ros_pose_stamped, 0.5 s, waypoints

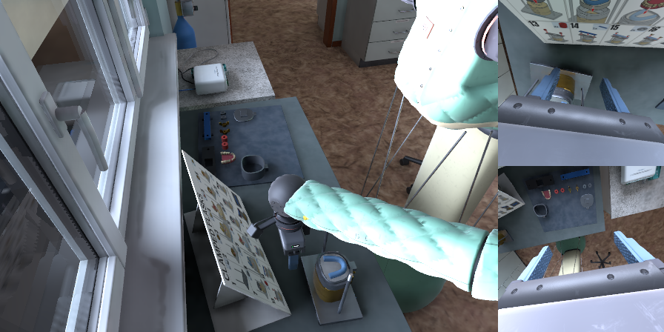R 635 -332 609, 0 0 -100, 0 -100 0, 110. L 648 378 136, -3 0 -100, -2 -100 0, 71. Camera 792 830 882, -9 -72 -69, -99 17 -4
right_pose: {position: {x: 0.6352, y: -0.3323, z: 0.6089}, orientation: {x: 1.000, y: 0.000, z: -0.001, w: 0.000}}
right_gripper: {position: 0.1100}
left_pose: {position: {x: 0.6483, y: 0.3783, z: 0.1361}, orientation: {x: 1.000, y: -0.011, z: -0.016, w: 0.001}}
left_gripper: {position: 0.0715}

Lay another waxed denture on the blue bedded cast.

right_pose: {position: {x: 0.6329, y: -0.3337, z: 0.6096}, orientation: {x: 1.000, y: 0.000, z: -0.001, w: 0.000}}
left_pose: {position: {x: 0.6748, y: 0.2516, z: 0.1259}, orientation: {x: 1.000, y: -0.012, z: -0.011, w: -0.001}}
